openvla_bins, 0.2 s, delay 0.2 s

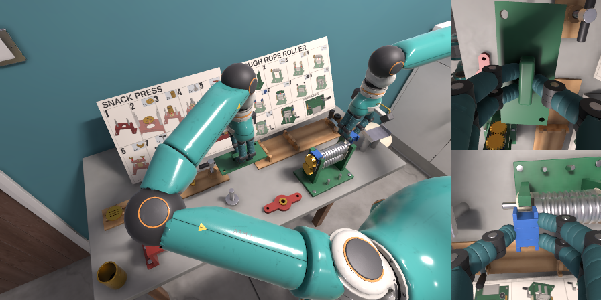R 389 -53 753, 5 66 75, -91 34 -24, 18, tips 0 -17 145, 12 18 147, -12 18 147. L 41 9 680, 6 63 77, -41 -69 60, 8, tips 0 13 145, 12 -12 146, -12 -12 146. Base. Camera 726, -5 -65 -75

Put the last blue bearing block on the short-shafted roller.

128 129 129 127 127 129 6 128 128 128 128 128 128 128 128 128 128 128 128 128 128 128 0 128 128 128 128 128 128 128 128 128 128 128 128
